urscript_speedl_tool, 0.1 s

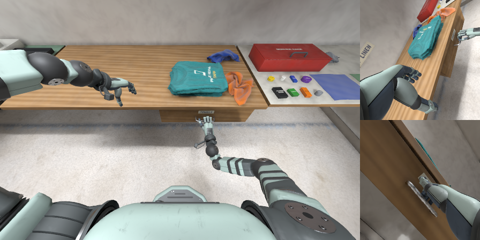R 164 684 448, 0 61 79, 0 -79 61, 0, tips 54 80 67, 20 70 88, 4 71 93, -11 70 89. L -229 384 386, 0 100 1, -48 1 -88, 71, tips 12 2 104, 18 -81 106, 3 -81 105, -11 -81 102. Base. Head 0 55. Camera 1350, 0 82 57, 100 0 0

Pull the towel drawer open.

speedl(in_tool([0.001, -0.010, 0.005, 0.00, 0.00, 0.00]), a=5) # right
rq_move(255) # right
set_thumb([0.000, 0.000, 0.000]) # right
set_index([-0.009, -0.016, -0.005]) # right
set_middle([0.000, 0.000, 0.000]) # right
set_ring([-0.003, -0.018, -0.011]) # right
speedl(in_tool([-0.006, -0.004, 0.002, 0.00, 0.00, 0.00]), a=5) # left
rq_move(32) # left
set_thumb([0.000, 0.000, 0.000]) # left
set_index([0.000, 0.000, 0.000]) # left
set_middle([0.000, 0.000, 0.000]) # left
set_ring([0.000, 0.000, 0.000]) # left
set_base([0.000, 0.000, 0.00])
set_head([0.00, 0.00])
